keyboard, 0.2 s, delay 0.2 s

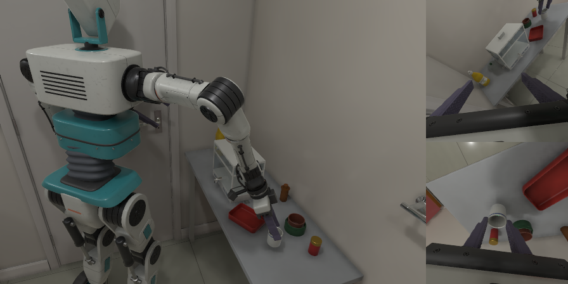R 242 687 688, 44 90 -5, 12 0 99, 49. L -218 467 1166, 82 57 4, -25 42 -87, 128. Camera 773, 2 46 89, 100 -4 0

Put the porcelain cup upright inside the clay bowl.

R> d32 r15 w30 q1 x10
